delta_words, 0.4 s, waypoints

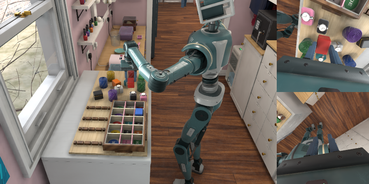R 313 418 1686, -1 100 0, 47 0 88, 30. L -45 720 1188, 0 100 1, -100 0 -5, 39. Base. Camera 843, 0 56 83, 100 0 0

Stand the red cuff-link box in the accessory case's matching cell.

R near 1 tipaway 0 L right 50 down 3 near 148 cw 5 close 4 B500500500
